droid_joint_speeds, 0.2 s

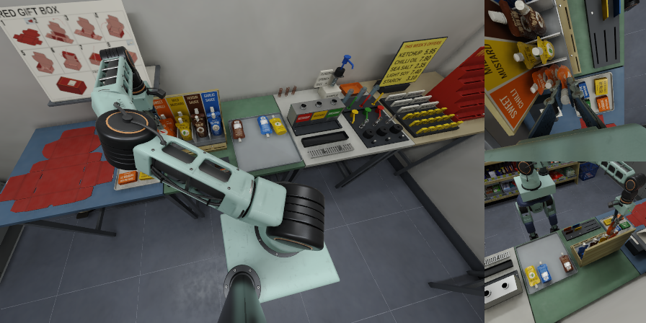R joints -63 73 -72 57 -114 -83 99, 565 385 207, 2 0 -100, -100 -1 -2, 11. Torso joints 438. Base. Camera -15 121 758, 49 -10 -87, -20 -98 0

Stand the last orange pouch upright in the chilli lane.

[-0.01, 0.11, 0.07, 0.06, 0.06, 0.14, -0.03, 0.93, 0.000, 0.000, 0.000, 0.00]
